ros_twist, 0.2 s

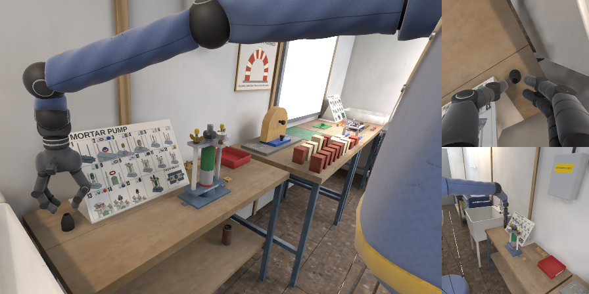R 887 190 90, -1 0 -100, 56 83 0, 30, tips 0 -27 176, 15 25 178, -15 25 178. Base. Camera 149 402 528, 59 -74 -33, -76 -65 9

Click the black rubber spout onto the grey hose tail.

twist: {linear: {x: 0.002, y: -0.001, z: -0.005}, angular: {x: 0.00, y: 0.00, z: 0.00}}
gripper: {position: 0.029}
thumb: {thumb_x: 0.000, thumb_y: 0.000, thumb_z: 0.000}
index: {index_x: 0.000, index_y: 0.000, index_z: 0.000}
middle: {middle_x: 0.000, middle_y: 0.000, middle_z: 0.000}
cmd_vel: {linear: {x: 0.000, y: 0.000}, angular: {z: 0.00}}
